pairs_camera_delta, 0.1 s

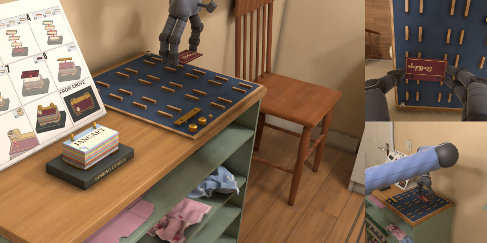R -1 -193 1362, -8 88 47, -52 36 -77, 96, tips 0 -61 177, 15 58 178, -15 56 178. Camera 1346, 7 -88 -46

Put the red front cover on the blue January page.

position x=+21 y=+16 z=-46 rotation rx=-0.5 ry=+0.2 rz=-0.5 grip=-15 thumb thumb_x=+0 thumb_y=+9 thumb_z=+1 index index_x=+0 index_y=-5 index_z=+0 middle middle_x=+0 middle_y=-8 middle_z=+0
